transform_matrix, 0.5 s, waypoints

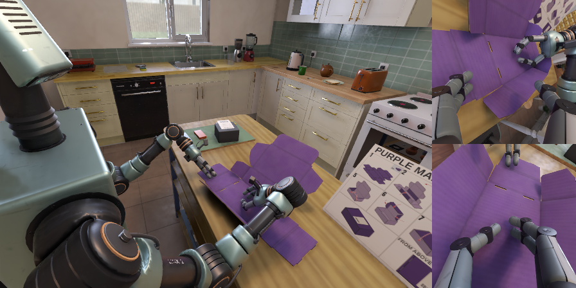R 558 -42 871, -4 71 -70, 92 30 26, 15, tips 0 -15 144, 12 17 147, -12 18 147. L 503 114 913, 31 -75 -59, -36 -67 65, 106, tips 0 62 146, 12 -61 147, -12 -63 147. Base. Camera 114 -441 1473, 50 69 -52, 82 -58 3
right matrix: -0.394 0.918 -0.039 0.558 0.634 0.302 0.711 -0.042 0.665 0.256 -0.702 0.871; gripper: 0.015; thumb: 0.000 -0.015 0.144; index: 0.012 0.017 0.147; middle: -0.012 0.018 0.147
left matrix: 0.880 -0.360 0.309 0.503 -0.009 -0.665 -0.747 0.114 0.474 0.654 -0.589 0.913; gripper: 0.106; thumb: 0.000 0.062 0.146; index: 0.012 -0.061 0.147; middle: -0.012 -0.063 0.147
base: 0.000 0.000 0.000

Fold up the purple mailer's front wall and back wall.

right matrix: -0.384 0.922 -0.043 0.559 0.643 0.301 0.704 -0.043 0.663 0.243 -0.708 0.855; gripper: 0.018; thumb: 0.000 -0.019 0.146; middle: -0.012 0.014 0.146
left matrix: 0.672 -0.622 0.402 0.451 -0.072 -0.595 -0.800 0.131 0.737 0.509 -0.445 0.916; middle: -0.012 -0.062 0.147
